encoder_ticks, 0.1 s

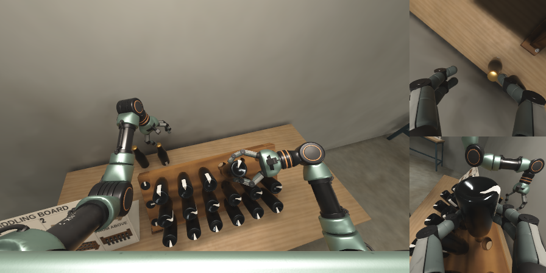R joints -4 25 117 96 -90 -5, 371 -105 370, -6 94 -33, 88 21 42, 47, tips 0 -32 145, 12 32 147, -12 33 146. L joints 31 6 78 20 -99 -40, 611 220 251, 17 -25 -95, -72 63 -29, 73, tips 0 46 146, 12 -45 147, -12 -44 146. Torso joints 867. Base. Head 0 52. Camera 130 0 862, 62 0 -78, 0 -100 0
2005,2333,3377,3138,1028,1994,47,0,-32,145,12,32,147,-12,33,146,2404,2114,2937,2278,916,1596,73,0,46,146,12,-45,147,-12,-44,146,867,0,0,2048,2048,2634

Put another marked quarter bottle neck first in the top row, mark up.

1972,2344,3406,3094,1012,1813,33,0,2,132,12,6,139,-12,6,139,2445,2085,2856,2156,891,1557,73,0,46,146,12,-45,147,-12,-45,146,867,0,0,2048,2047,2635
